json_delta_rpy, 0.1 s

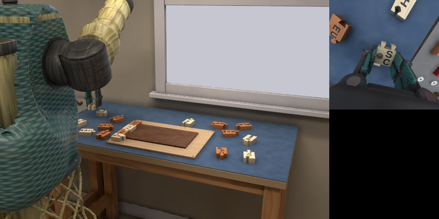R 806 182 80, 1 0 -100, 5 100 0, 43. Base. Camera -841 -752 678, 90 29 -33, 30 -95 -1

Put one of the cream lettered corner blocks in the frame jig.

{"arm": {"position": {"x": -3.8, "y": -23.2, "z": 0.2}, "rotation": {"roll": 0.1, "pitch": -0.1, "yaw": -0.2}, "grip": 0.30}}
